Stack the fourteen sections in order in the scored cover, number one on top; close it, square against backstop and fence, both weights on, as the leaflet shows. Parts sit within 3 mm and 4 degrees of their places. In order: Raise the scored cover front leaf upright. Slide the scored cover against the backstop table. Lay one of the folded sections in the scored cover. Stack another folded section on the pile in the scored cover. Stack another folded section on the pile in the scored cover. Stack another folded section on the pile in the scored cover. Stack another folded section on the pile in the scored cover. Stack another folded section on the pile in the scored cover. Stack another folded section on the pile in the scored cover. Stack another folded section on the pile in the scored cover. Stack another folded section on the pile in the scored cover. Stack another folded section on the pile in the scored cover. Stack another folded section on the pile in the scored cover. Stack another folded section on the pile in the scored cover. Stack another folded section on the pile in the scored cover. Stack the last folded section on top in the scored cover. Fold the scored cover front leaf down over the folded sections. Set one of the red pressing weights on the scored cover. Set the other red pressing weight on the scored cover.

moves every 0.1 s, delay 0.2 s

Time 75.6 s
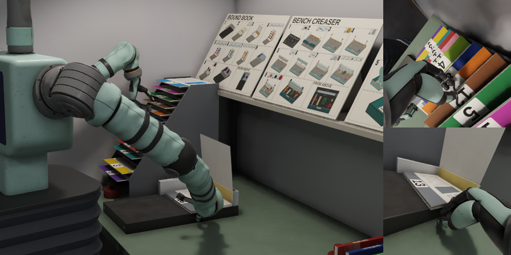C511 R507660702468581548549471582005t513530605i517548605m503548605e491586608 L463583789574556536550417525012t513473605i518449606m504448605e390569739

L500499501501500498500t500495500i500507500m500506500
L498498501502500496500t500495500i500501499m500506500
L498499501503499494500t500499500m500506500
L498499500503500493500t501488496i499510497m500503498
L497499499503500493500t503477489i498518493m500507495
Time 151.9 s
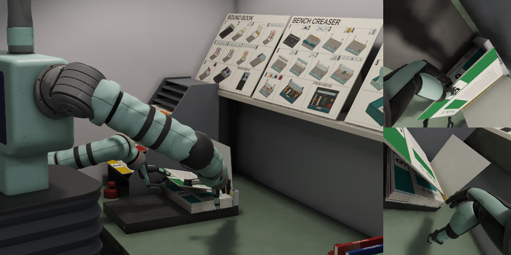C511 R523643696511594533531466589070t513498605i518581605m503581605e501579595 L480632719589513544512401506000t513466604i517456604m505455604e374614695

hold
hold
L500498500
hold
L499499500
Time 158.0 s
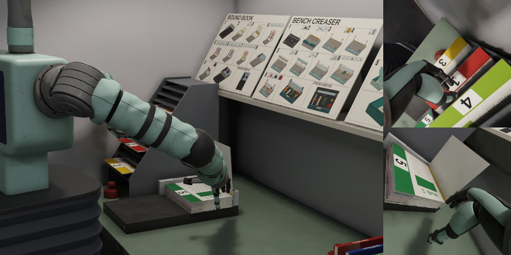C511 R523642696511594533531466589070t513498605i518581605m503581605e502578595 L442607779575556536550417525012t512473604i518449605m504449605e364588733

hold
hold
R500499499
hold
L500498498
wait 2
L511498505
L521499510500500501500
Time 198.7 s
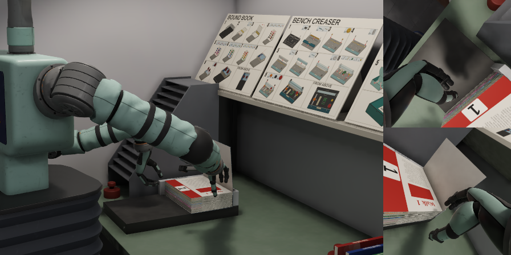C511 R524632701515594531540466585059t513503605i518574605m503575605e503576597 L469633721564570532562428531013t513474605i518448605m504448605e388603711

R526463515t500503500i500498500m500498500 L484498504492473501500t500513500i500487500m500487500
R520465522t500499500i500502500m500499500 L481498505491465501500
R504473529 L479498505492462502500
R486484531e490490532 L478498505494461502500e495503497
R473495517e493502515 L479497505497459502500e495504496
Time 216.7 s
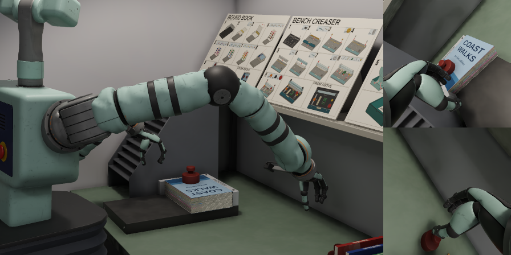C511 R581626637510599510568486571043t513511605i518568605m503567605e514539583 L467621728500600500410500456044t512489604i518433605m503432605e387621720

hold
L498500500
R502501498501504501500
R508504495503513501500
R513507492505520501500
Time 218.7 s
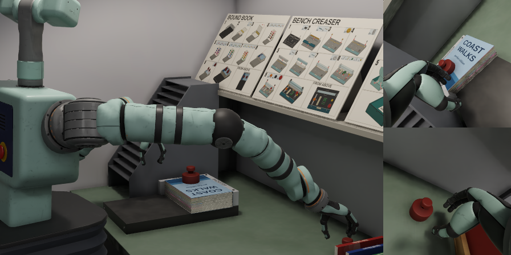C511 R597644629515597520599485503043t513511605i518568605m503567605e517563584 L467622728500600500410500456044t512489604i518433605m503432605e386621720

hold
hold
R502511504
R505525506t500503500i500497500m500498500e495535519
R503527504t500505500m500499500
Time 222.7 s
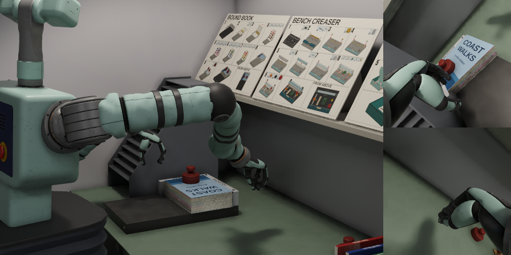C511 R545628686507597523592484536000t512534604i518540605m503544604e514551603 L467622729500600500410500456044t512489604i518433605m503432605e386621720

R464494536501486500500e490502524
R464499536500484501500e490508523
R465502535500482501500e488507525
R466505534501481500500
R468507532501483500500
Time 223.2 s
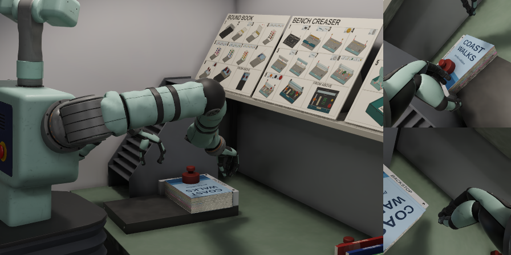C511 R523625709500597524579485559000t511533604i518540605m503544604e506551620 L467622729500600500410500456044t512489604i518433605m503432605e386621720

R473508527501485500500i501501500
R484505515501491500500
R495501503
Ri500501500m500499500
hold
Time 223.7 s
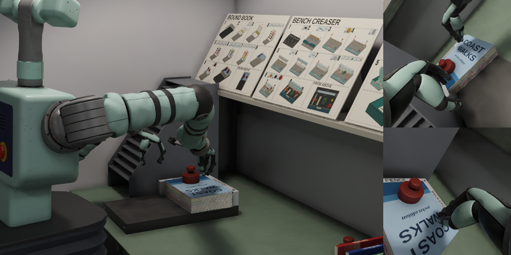C511 R510629723494597524562485577000t511533604i518540605m503544604e501556628 L467622729500600500410500456044t512489604i518433605m503432605e386621720

hold
hold
R500499498
R501499497
hold
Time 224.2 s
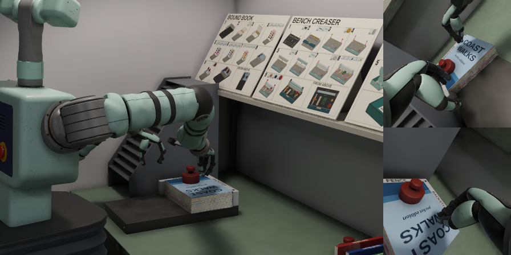C511 R510629722494597524562485577000t511533604i518540605m503543604e502556628 L467622729500600500410500456044t512489604i518433605m503432605e386621720

hold
hold
R514498484499501499500t501501499i501503501m500502501
R529497470498501498500t500492500i502513502m500510501e514493479
R535497465498501498500t500481500i501524502m500518501e514490475
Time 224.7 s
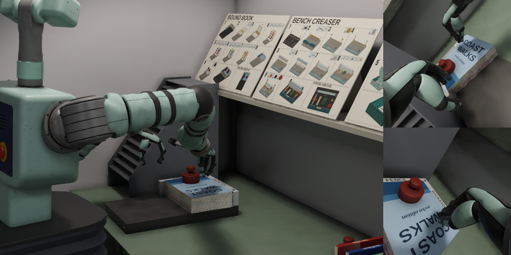C511 R513629719495597524563485576000t511533604i518540605m503544605e503556625 L467622729501600500410500456044t512489604i518433605m503432605e386621720

R535497464t500478500i501527500m500519500e513491476
R535497464498502499500i499518498m500514500
R534497465498502498500t501492500m500508500
R533497466498501498500m500504500
R533497466498501498500
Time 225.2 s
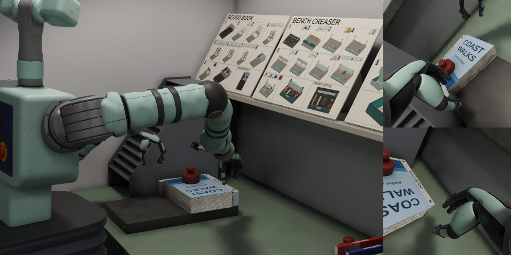C511 R533628700499598521564485575043t512511604i519568606m503566605e511551610 L467622729500600500410500456044t512489604i518433605m503432605e386621720

R534496466498502498500e504490484
R534497465498502498500t500501500i499499500
R533497466498502498500
R533497466498502498500
R534497466498501498500e500493492
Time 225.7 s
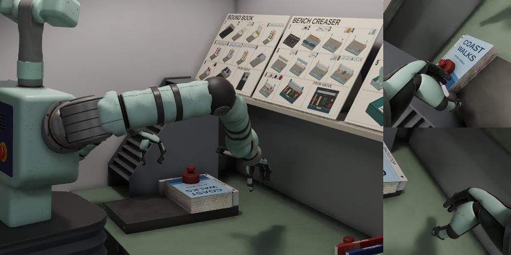C511 R553627682503598517566485574045t512510604i518568606m503568605e514547599 L467622729500600500410500456044t512489604i518433605m503432605e386621720

R534497466498501498500e501498491
R533496466498502498500e504508481
R533497466497502498500e507521474
R533497465e506526473
R533497465498501498500e504526477
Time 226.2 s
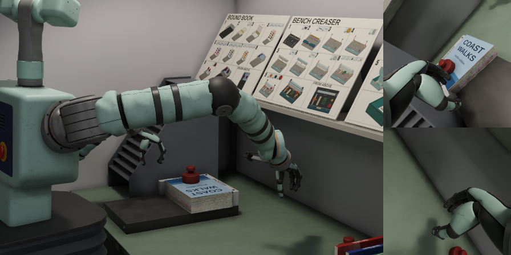C511 R571626665506599514567485572044t512511604i518567606m503568605e515546592 L467622729500600500410500456044t512489604i518433605m503432605e386621720

R533497466498502497500
R531498468
R518497481
hold
R499498500
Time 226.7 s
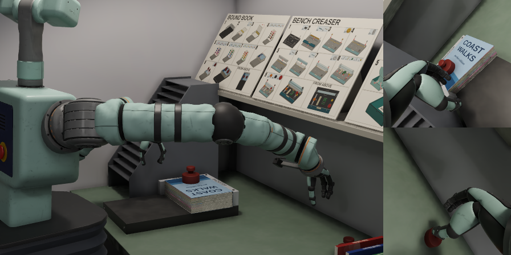C511 R589626647509599511569486571044t512511604i518567606m503568605e517560580 L467622728500600500410500456044t512489604i518433605m503432605e386621720

hold
hold
hold
hold
R497497501
R497497502
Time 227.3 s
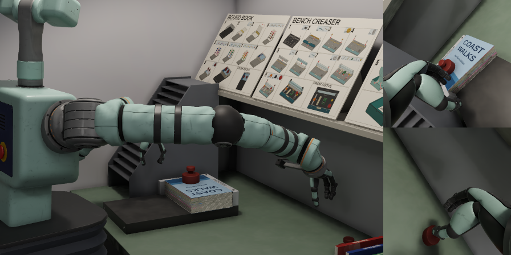C511 R589626646509599511569486571044t512511604i518567606m503568605e517561580 L467622728500600500410500456044t512489604i518433605m503432605e386621720

hold
hold
R498497500
L499498500
R498497500e501499501 L499497500e505502503
Re502500500 Le508506505
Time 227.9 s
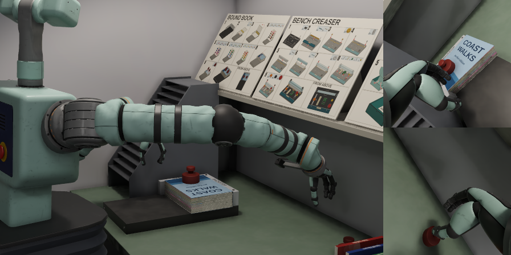C511 R589626647509599511569486571044t512511604i518567606m503568605e517561580 L467622728500600500410500456044t512489604i518433605m503432605e386621720

Re502503498 Le510509506
R498496500e502504496 Le511510507
Re503505495 Le512510508
Re503506496 Le513510510
Re503507497 Le513509512
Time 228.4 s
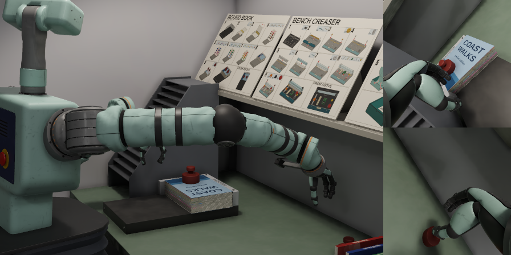C511 R589625647509599511569486571044t512511604i518567606m503568605e518561578 L467622729500600500410500456044t512489604i518433605m503432605e391626723

Re503508497 Le512508513
R499498500e502508497 Le510505514
Re502508499 Le508503513
R498499500e502507499 L498499499e506502510
Re502506500 Le504501507
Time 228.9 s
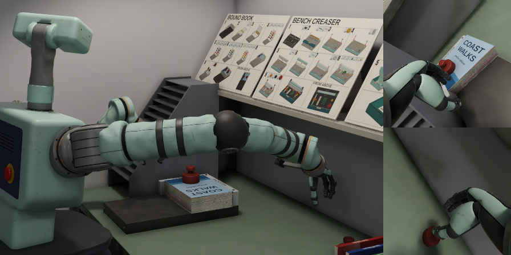C511 R589626647510599511569486571044t512511604i518567606m503568605e519565575 L467621729500600500410500456044t512489604i518433605m503432605e396630730

hold
R498498499
hold
hold
hold
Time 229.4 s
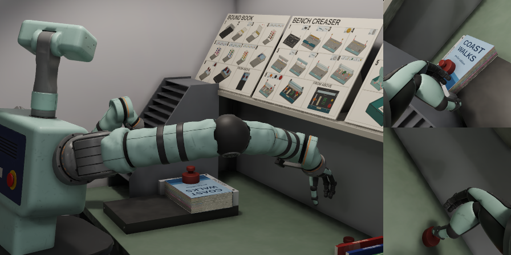C511 R589625647509599511569486571044t512511604i518567606m503568605e519566574 L467621728501600500410501456044t512489604i518433605m503432605e397630733

R507503498502510500500
R515508495504519501500 L499499500
R517509494505521502500
R518509494506522502500
R518509494506522502500
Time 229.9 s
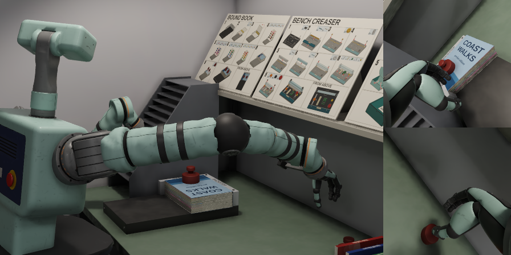C511 R594628645510599513581484557044t512511604i518567606m503568605e520565579 L467622728500600500410500456044t512489604i518433605m503432605e397631732

R518509494505522501500
R517510494505521501500
R515513495505519501500
R511522496503515501500
R506529497502509500500
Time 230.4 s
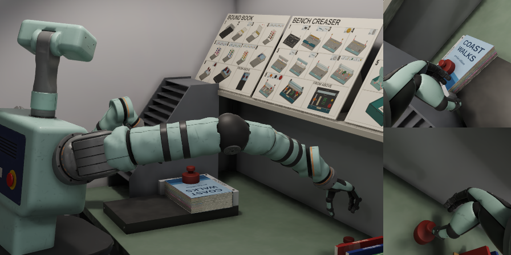C511 R604634643512597519597484519044t512511604i518567606m503568605e521569589 L467622728500600500410500456044t512489604i518433605m503432605e397631732

R502520498501504499500
hold
hold
R497498500
hold
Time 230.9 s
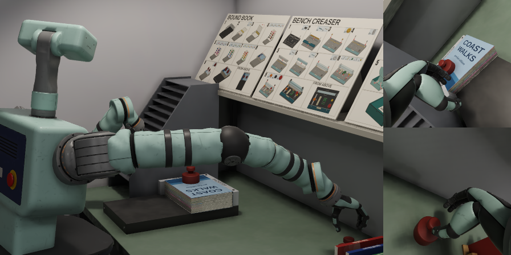C511 R607644642514597520599484507044t512511604i518567606m503568605e521575593 L467622728500600500410500456044t512489604i518433605m503432605e397631733

L499499500
R498499499
hold
R497499499
hold
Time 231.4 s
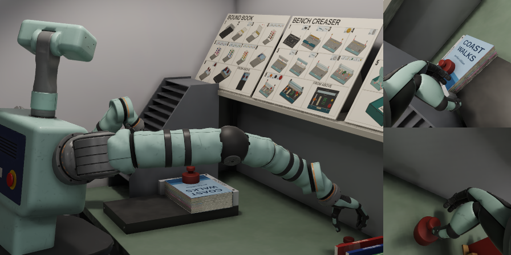C511 R607644642514597520598484507044t512511604i518567606m503568605e521575593 L467622728500600500410500456044t512489604i518433605m503432605e397631732

hold
hold
R500511500
R501524501t500503500i500497500m500497500
R500525500t500504500m500499500
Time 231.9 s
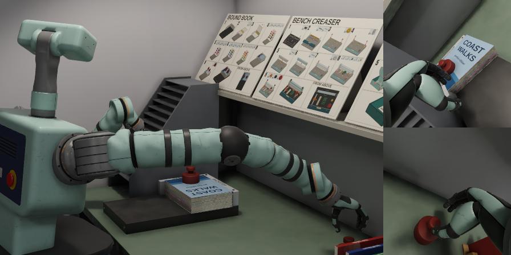C511 R607647642514597520598484507044t512511604i518567606m503568605e521578594 L467622728500600500410500456044t512489604i518433605m503432605e397631732

R499520500t501509499i500494499m500497499
R498510500t500502500i500498500m500499500
Rt500499500i500501500m500499500
Rt500503500i500496500m500496500
Ri500495500m500495500
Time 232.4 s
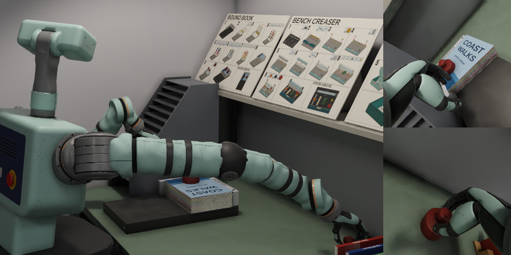C511 R608655642514597520598484507035t513516604i518563605m503565605e521586596 L467622728501600500410500456044t512489604i518433605m503432605e397631732

Rt500503500i500495500m500495500
Rt500503500i500495500m500495500
Rt500504500i500499500m500495500
Rm500495500
Rm500495500
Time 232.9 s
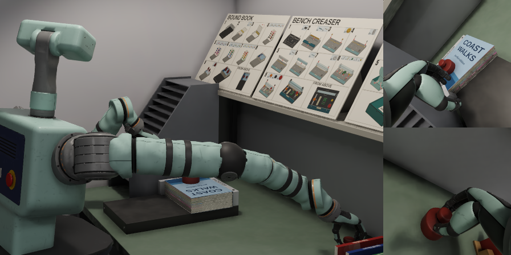C511 R608655642514597520598484507029t513517604i518559606m503557605e521586597 L467622729500600500410500456044t512489604i518433605m503432605e397631732

Rt500505500m500501500
hold
Rt500506500
hold
Rt500506500
Rt500507500m500499500
hold
Rt499508499
Rt499509499
hold
R499502499500500500500t500508499
Rt500509498i500494499m500496499
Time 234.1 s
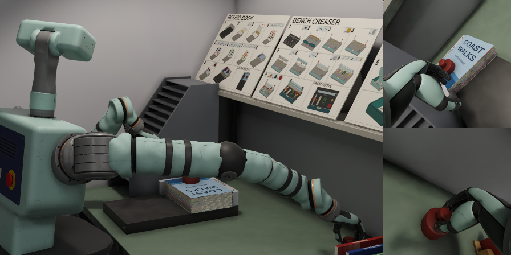C511 R608655642514597520599485507025t513522605i518560606m503558606e521586596 L467622729501600500410500456044t512489604i518433605m503432605e397631732

Rt501515496i500490498m500494498
Rt501520493i500486496m500492497
Ri499487496
R500499500t501519493i499486496
R500494499
R496483502
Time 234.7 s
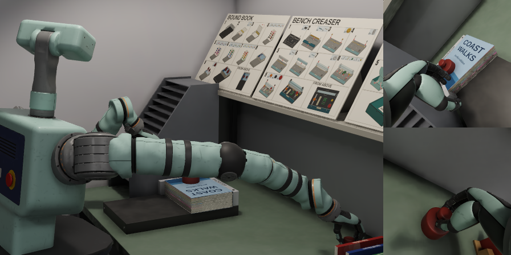C511 R608655642513597520599485507020t513524605i518558605m503556605e521586597 L467622729500600500410500456044t512489604i518433605m503432605e397631732

R489468507500499499500
R477463514500497499500 L496497499500500500500
R464469523500495499500e500470491
R458477530500494500500e499479494
R458482533500493500500t504519494e497481501
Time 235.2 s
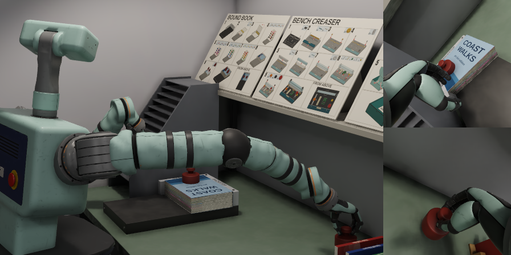C511 R602645647513597520598484510020t512524604i518558605m503556605e521571592 L467622728500600500410500456044t512489604i518433605m503432605e397630733

R459484533500493501500
R459484532500494501500
R457483532500493500500
R457483532501493500500
R458483532500494500500e496489516
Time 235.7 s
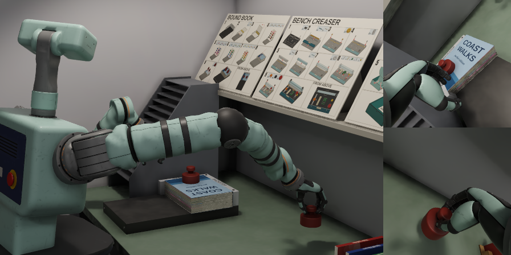C511 R580638665511597522596484522020t513524604i518558605m503556605e519563593 L467622728500600500410500456044t512489604i518433605m503432605e397630732

R458484533500493500500e495489520
R459484533500493501500e495491521
R459484532500494501500e493491521
R459484531500493500500e493493522
R459484531500493500500e492493523
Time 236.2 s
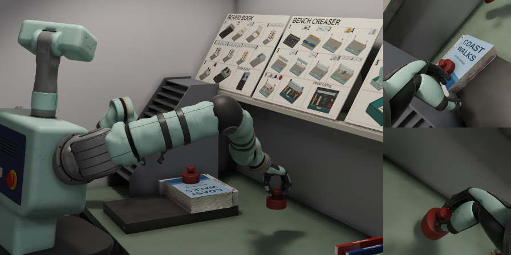C511 R558631683508597523593485534020t513524604i518558605m503556605e516556601 L467622729500600500410500456044t512489604i518433605m503432605e397630733

R460485531500493500500e491495525
R460487531501491500500e490494523
R459492531501488500500e491499524
R460494532500485500500e492503522 L499498499
R461498530500484501500e493507522
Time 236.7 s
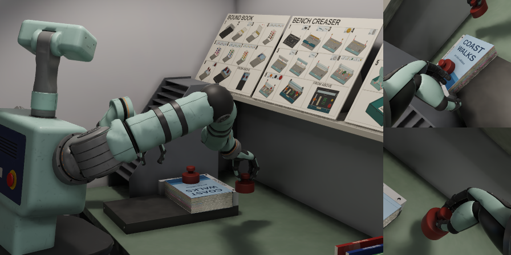C511 R538625699505597524588485546020t513524604i518558605m503556605e512553611 L467622729500600500410500456044t512489604i518433605m503432605e397631733

R461501530501483500500e492509522
R464504528501483500500e492510521
R467507525500484500500e492512520
R475505518501489500500e493510517
R488501507501495500500
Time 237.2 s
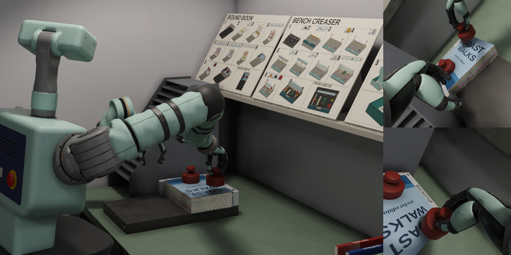C511 R515627719496597524568485572020t513524604i518558605m503556605e507557625 L467622729500600500410500456044t512489604i518433605m503432605e397631732

hold
hold
hold
hold
hold
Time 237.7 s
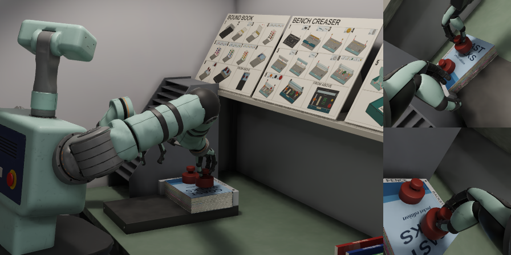C511 R510629723495597524562485577020t513524605i518558605m503556605e506558627 L467622729500600500410500456044t512489604i518433605m503432605e397631733

R500496497
hold
R500496497
hold
hold
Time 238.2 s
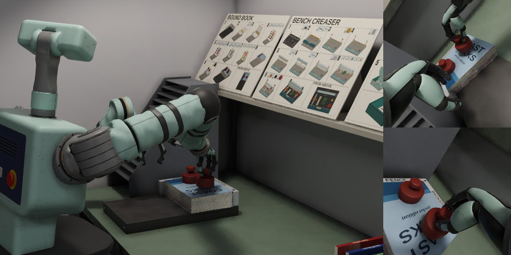C511 R510629722495597524562485577020t513524605i518558605m503556605e506558626 L467622729500600500410500456044t512489604i518433605m503432605e397631733

R498499498
R498502498
R498503497501500500500
R498503497
R498501498
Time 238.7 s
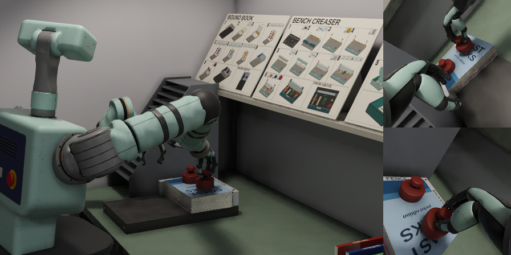C511 R510631722495597524562484577020t513524605i518558605m503556605e506559626 L467622729500600500410500456044t512489604i518433605m503432605e397631733

R499500498
R500500498t503519494m501493497
R500499498
R499498498
hold
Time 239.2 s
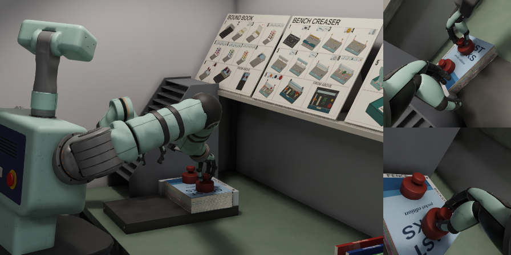C511 R510633722495597525562484577020t513524605i518558605m503556605e507561627 L467622729500600500410500456044t512489604i518433605m503432605e397631733

hold
R499499499t501510498i499493499m501496499
Rt500499500i500499500m500499500
Ri500501500m500501500
Rt500498500i500501500m500502500
Rt500498500i500502500m500502500
Rt500497500i500503500m500503500
Rt500492500i500506500m500506500
Rt500491500i500504500
Rt500492500i500501500
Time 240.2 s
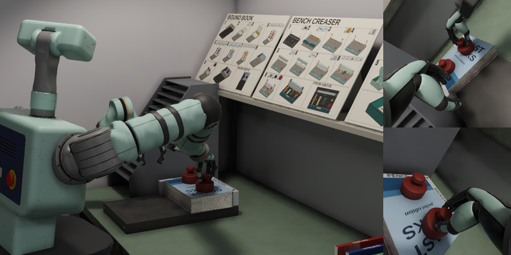C511 R510633722495597525562484577026t513521605i518561606m503559606e507561627 L467622729500600500410500456044t512489604i518433605m503432605e397631732

Rt500494499m500501499
R500494499t500492499i499502499m500504499
R500484498t500495500
R499478498t500499500
R498477498t500502500i500502500
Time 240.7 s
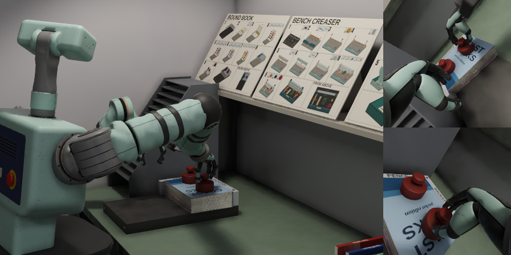C511 R510632722495597525562484577044t513509604i518565605m503566605e507560626 L467622729500600500410500456044t512489604i518433605m503432605e397631732

R499481499t500503500
R500490499
hold
hold
hold
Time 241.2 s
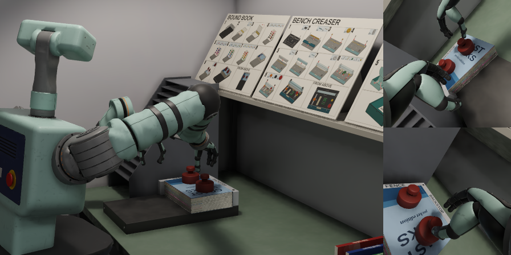C511 R510623722495597525562484577044t513511604i517568605m503568605e506555625 L467622729500600500410500456044t512489604i518433605m503432605e397631732

R494492481
R490486462e508481473
R494488453
R500494449
R504498449
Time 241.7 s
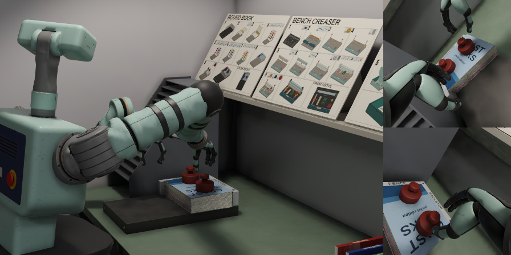C511 R508620712495597525562483576044t513511604i518568605m503568605e509549614 L467622729500600500410500456044t512489604i518433605m503432605e397631732

R505498449499500500500
R504498450
R503498453e503497457
R501499470e500497474
R499499490
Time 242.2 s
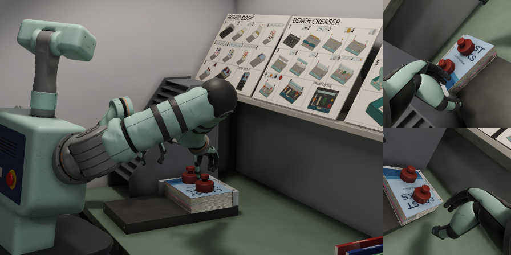C511 R510619687496597525562483576044t513511604i518568605m503568605e514548593 L467622729500600500410500456044t512489604i518433605m503432605e397631732

hold
hold
hold
R499498498
hold
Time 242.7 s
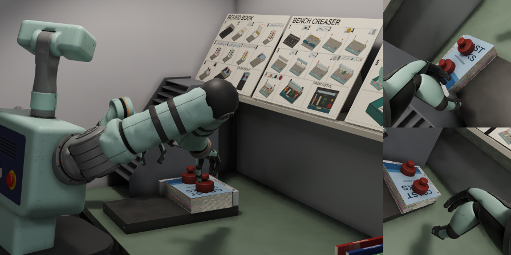C511 R510619680495597525562484577044t513511604i518568605m503568605e514547586 L467622729500600500410500456044t512489604i518433605m503432605e397631733

hold
hold
hold
hold
hold
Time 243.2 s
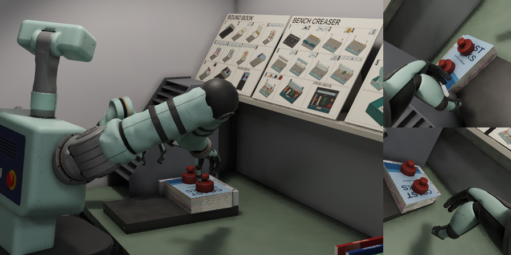C511 R510619679495597524562484577044t513511604i518568605m503568605e514547586 L467622729500600500410500456044t512489604i518433605m503432605e397631733

hold
hold
hold
hold
hold
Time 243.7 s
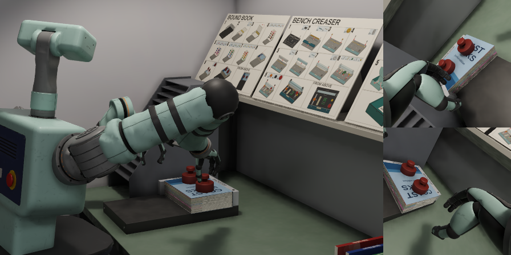C511 R510619679495597524562484577044t513511604i518568605m503568605e514547586 L467622729500600500410500456044t512489604i518433605m503432605e397631733

done
